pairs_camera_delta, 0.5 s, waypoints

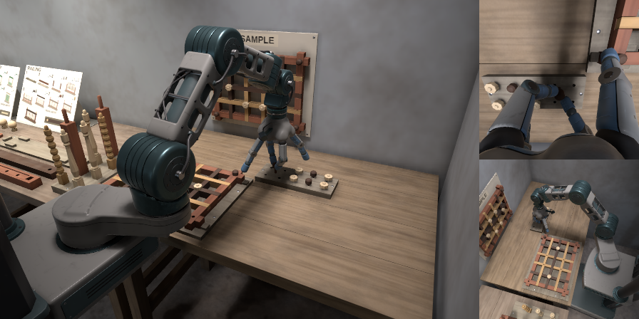R 114 11 1084, 4 87 49, -30 -46 84, 13, tips 0 -15 156, 103 0 154, 0 17 157, -103 0 153. Base. Camera 1410, -3 -87 -48

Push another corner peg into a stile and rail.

position x=-113 y=-32 z=+28 rotation rx=-0.4 ry=+0.1 rz=+0.5 grip=-13 thumb thumb_x=+0 thumb_y=+14 thumb_z=-8 index index_x=-4 index_y=+0 index_z=+2 middle middle_x=+0 middle_y=-24 middle_z=-13 ring ring_x=+4 ring_y=+0 ring_z=+2 | base forward=+0 left=+0 turn_left=+0.0
